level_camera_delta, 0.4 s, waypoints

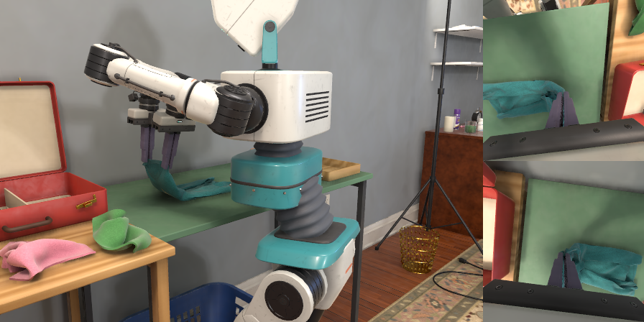R -319 281 1396, -9 100 1, 73 6 68, 5. L -235 283 1304, -23 96 15, -73 -7 -68, 4. Base. Camera 421, 0 20 98, 100 0 0

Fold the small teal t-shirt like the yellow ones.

R526478524499500501502 L525478523500499501497 B500500500
